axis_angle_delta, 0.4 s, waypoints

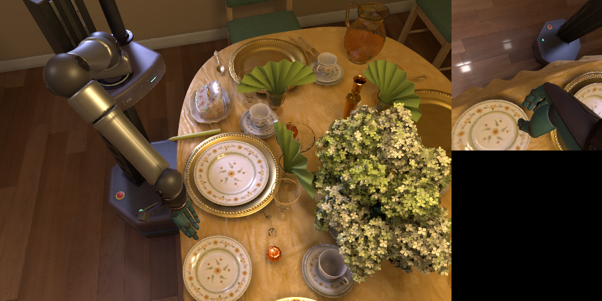R 578 -238 72, 69 -12 -71, -70 12 -71, 26, tips 15 26 125, 21 67 126, 4 67 125, -12 68 122, -27 70 109. Camera 940 -433 1080, -38 41 -83, 80 60 -7

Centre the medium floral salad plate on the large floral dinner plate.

position: 0.3 0.0 -0.6; rotation: -0.77 -0.51 0.38 0.1; gripper: 2.6; thumb: 0.0 0.0 0.0; index: 0.0 0.0 0.0; middle: 0.0 0.0 0.0; ring: 0.0 0.1 0.0; little: 0.0 0.0 0.0
